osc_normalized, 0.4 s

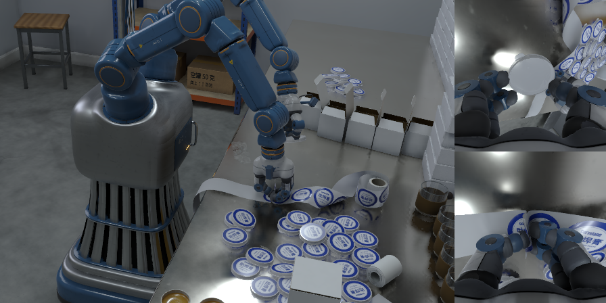R 535 -329 17, 15 -2 -99, 98 -10 15, 0, tips 0 -11 108, 15 8 111, -15 8 111. L 545 -153 108, 25 -43 -87, 43 -75 50, 46, tips 0 36 108, 16 -36 110, -16 -29 108. Camera 639 -1519 803, -17 85 -49, 97 23 6

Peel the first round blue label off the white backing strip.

[-0.273, 0.043, 0.001, -0.004, -0.087, 0.104, 1.00, 0.000, 0.000, 0.000, 0.000, 0.000, 0.000, 0.000, 0.000, 0.000, 0.000, 0.000, 0.000, 0.000, 0.000, 0.000, 0.47, 0.000, 0.000, 0.000, 0.000, 0.000, 0.000, 0.000, 0.000, 0.000]
